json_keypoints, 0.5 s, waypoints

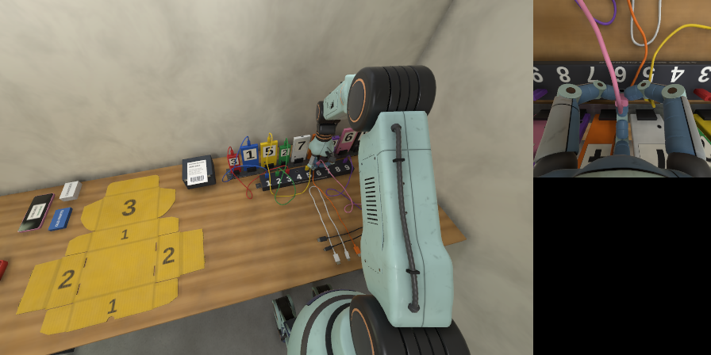R 513 -146 835, -13 0 -99, 51 86 -6, 9, tips 0 -13 131, 10 6 131, -11 6 133. Base. Camera 43 193 1509, 56 -14 -82, -24 -97 0
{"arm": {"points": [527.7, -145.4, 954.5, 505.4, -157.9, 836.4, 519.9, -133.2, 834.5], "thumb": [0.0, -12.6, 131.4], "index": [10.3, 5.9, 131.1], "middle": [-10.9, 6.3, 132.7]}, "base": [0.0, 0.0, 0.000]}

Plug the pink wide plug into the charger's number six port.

{"arm": {"points": [530.5, -147.6, 936.3, 509.2, -156.8, 818.2, 519.6, -139.3, 816.7], "thumb": [0.0, -7.2, 128.5], "index": [1.6, 1.0, 125.9], "middle": [-1.3, 1.0, 125.3]}, "base": [0.0, 0.2, 0.000]}
